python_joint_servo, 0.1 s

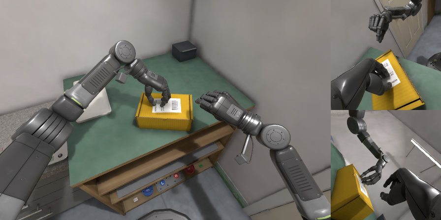R joints 0 35 -1 124 96 -32 -78, 447 -164 989, 77 45 -45, 8 64 77, 6, tips 14 32 124, 16 62 125, 7 44 74, -10 40 66, -21 39 59. L joints 70 13 -53 66 89 -87 -51, 514 -17 935, -8 -2 -100, 13 99 -3, 18, tips 15 -31 124, 21 -62 125, 3 -66 128, -12 -63 122, -27 -65 109. Torso joints 284. Base. Head -4 46. Camera 94 -20 1373, 66 -4 -75, -7 -100 -1
right.servo_j([0.008, 0.608, -0.023, 2.170, 1.672, -0.559, -1.353])
right.gripper.move(0.006)
right.move_thumb(0.014, 0.032, 0.124)
right.move_index(0.016, 0.062, 0.125)
right.move_middle(0.007, 0.044, 0.074)
right.move_ring(-0.010, 0.040, 0.066)
right.move_little(-0.021, 0.039, 0.059)
left.servo_j([1.214, 0.219, -0.923, 1.155, 1.560, -1.514, -0.888])
left.gripper.move(0.018)
left.move_thumb(0.015, -0.031, 0.124)
left.move_index(0.021, -0.062, 0.125)
left.move_middle(0.003, -0.066, 0.128)
left.move_ring(-0.012, -0.063, 0.122)
left.move_little(-0.027, -0.065, 0.109)
torso.move(0.284)
base.move(0.000, 0.000, 0.000)
head.move(-0.070, 0.805)

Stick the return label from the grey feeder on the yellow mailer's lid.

right.servo_j([-0.043, 0.689, 0.068, 2.276, 1.669, -0.550, -1.227])
right.move_index(0.016, 0.061, 0.126)
right.move_middle(0.007, 0.044, 0.075)
left.servo_j([1.230, 0.173, -0.934, 1.136, 1.543, -1.508, -0.854])
left.gripper.move(0.016)
left.move_middle(0.003, -0.064, 0.127)
left.move_little(-0.027, -0.064, 0.109)
